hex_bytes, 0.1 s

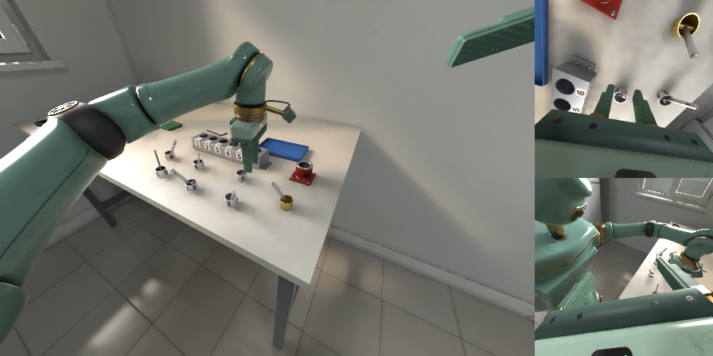R 166 23 117, -95 31 1, -10 -34 94, 110. L -43 253 395, -4 100 2, -29 0 -96, 33. Camera 315, 0 61 79, 100 0 0

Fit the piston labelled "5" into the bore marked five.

800800800800800800000800800800800800800CF6
